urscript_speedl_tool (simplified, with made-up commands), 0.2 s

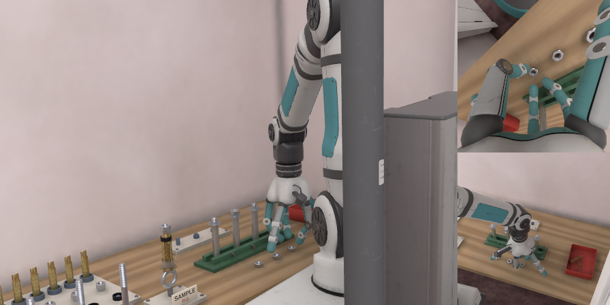R 121 480 1301, 0 100 0, -71 0 70, 32, tips 0 -24 146, 113 -37 129, 14 19 146, -14 19 146, -110 -36 131. Camera 1337, -1 20 98, 100 5 0

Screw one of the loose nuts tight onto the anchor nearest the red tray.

speedl(in_tool([-0.002, -0.001, 0.016, 0.00, 0.00, 0.00]), a=5)
rq_move(203)
set_thumb([0.000, 0.000, 0.000])
set_index([0.000, 0.000, 0.000])
set_middle([0.000, 0.000, 0.000])
set_ring([0.000, 0.000, 0.000])
set_little([0.000, 0.000, 0.000])
